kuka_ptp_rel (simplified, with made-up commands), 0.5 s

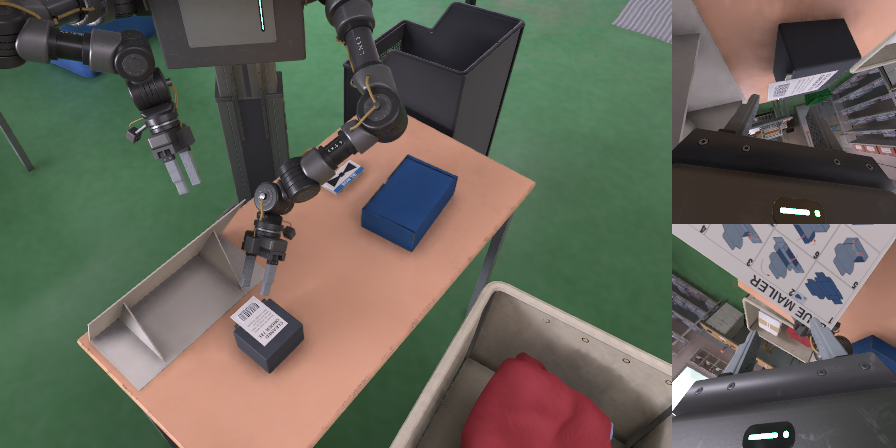R joints 111 24 -109 131 -63 -30 109, 518 -103 346, 57 26 -78, -82 17 -54, 70. L joints 71 15 -110 85 -15 -46 75, 646 11 119, 71 -30 -64, 65 62 44, 66. Torso joints 855. Base. Camera 1374 132 1252, -62 6 -78, 10 99 -1

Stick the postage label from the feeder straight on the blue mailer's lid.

R: PTP_REL {A1 0.11, A2 -0.20, A3 -0.01, A4 0.12, A5 -0.14, A6 -0.03, A7 0.35}
L: PTP_REL {A1 -3.61, A2 -6.77, A3 -0.17, A4 -17.60, A5 3.56, A6 9.22, A7 -3.51}
